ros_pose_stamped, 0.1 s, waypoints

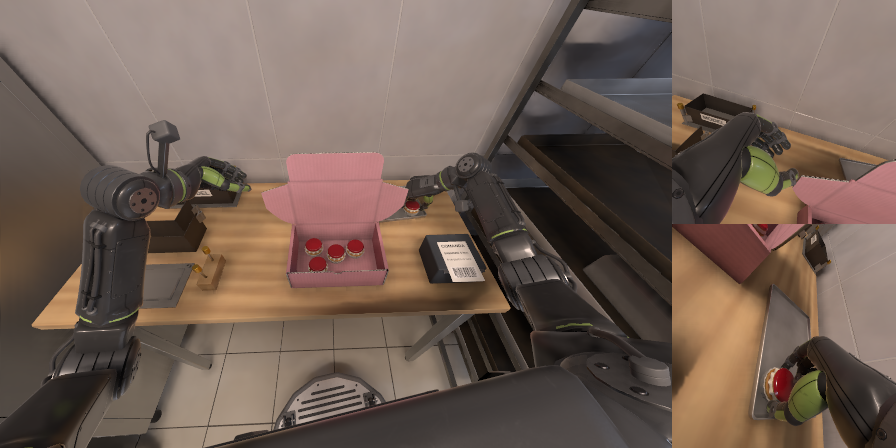R 583 -366 27, 24 -10 -96, 40 92 1, 30, tips 15 14 124, 15 75 125, 6 43 70, -10 40 62, -21 39 56. L 546 119 231, 25 -73 -64, -95 -33 0, 28, tips 15 -25 124, 21 -69 125, 4 -68 125, -12 -69 122, -28 -71 109. Base. Head -11 49. Camera 100 -16 555, 65 -12 -75, -19 -98 0
right_pose: {position: {x: 0.5835, y: -0.3663, z: 0.0272}, orientation: {x: 0.201, y: 0.971, z: -0.023, w: 0.131}}
right_gripper: {position: 0.0302}
right_thumb: {thumb_x: 0.0150, thumb_y: 0.0140, thumb_z: 0.1245}
right_index: {index_x: 0.0154, index_y: 0.0749, index_z: 0.1253}
right_middle: {middle_x: 0.0063, middle_y: 0.0435, middle_z: 0.0701}
right_ring: {ring_x: -0.0097, ring_y: 0.0399, ring_z: 0.0621}
right_little: {little_x: -0.0213, little_y: 0.0395, little_z: 0.0564}
left_pose: {position: {x: 0.5463, y: 0.1188, z: 0.2306}, orientation: {x: 0.737, y: -0.526, z: 0.345, w: 0.247}}
left_gripper: {position: 0.0284}
left_thumb: {thumb_x: 0.0148, thumb_y: -0.0251, thumb_z: 0.1244}
left_index: {index_x: 0.0210, index_y: -0.0685, index_z: 0.1251}
left_middle: {middle_x: 0.0041, middle_y: -0.0684, middle_z: 0.1249}
left_ring: {ring_x: -0.0124, ring_y: -0.0687, ring_z: 0.1216}
left_little: {little_x: -0.0275, little_y: -0.0712, little_z: 0.1091}
base: {forward: 0.0000, left: 0.0000, turn_left: 0.000}
head: {pan: -0.189, tilt: 0.849}

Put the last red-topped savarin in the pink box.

right_pose: {position: {x: 0.5835, y: -0.3663, z: 0.0292}, orientation: {x: 0.202, y: 0.971, z: -0.020, w: 0.129}}
right_gripper: {position: 0.0152}
right_thumb: {thumb_x: 0.0158, thumb_y: 0.0209, thumb_z: 0.1240}
right_index: {index_x: 0.0161, index_y: 0.0689, index_z: 0.1245}
right_middle: {middle_x: 0.0063, middle_y: 0.0434, middle_z: 0.0687}
right_ring: {ring_x: -0.0097, ring_y: 0.0399, ring_z: 0.0605}
right_little: {little_x: -0.0203, little_y: 0.0405, little_z: 0.0549}
left_pose: {position: {x: 0.5458, y: 0.1186, z: 0.2309}, orientation: {x: 0.737, y: -0.526, z: 0.345, w: 0.247}}
left_gripper: {position: 0.0286}
left_thumb: {thumb_x: 0.0150, thumb_y: -0.0258, thumb_z: 0.1248}
left_index: {index_x: 0.0210, index_y: -0.0685, index_z: 0.1257}
left_middle: {middle_x: 0.0041, middle_y: -0.0685, middle_z: 0.1254}
left_ring: {ring_x: -0.0125, ring_y: -0.0689, ring_z: 0.1217}
left_little: {little_x: -0.0274, little_y: -0.0711, little_z: 0.1091}
base: {forward: 0.0006, left: -0.0001, turn_left: 0.000}
head: {pan: -0.187, tilt: 0.848}
